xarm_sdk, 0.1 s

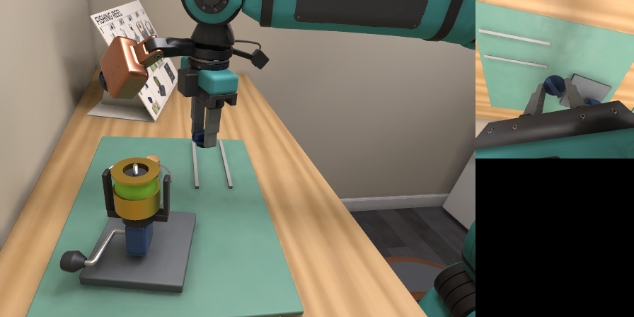R 653 -360 151, 0 -1 -100, -2 100 -1, 38. Base. Camera 881 82 408, -49 -70 -52, -85 51 11
arm.set_servo_cartesian([652.7, -360.4, 151.3, -179.7, 0.0, -178.7])
arm.set_gripper_position(296)
base.move(0.0, 0.0, 0.0)

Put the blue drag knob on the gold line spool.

arm.set_servo_cartesian([696.4, -328.3, 179.3, -180.2, -0.1, -166.4])
arm.set_gripper_position(252)
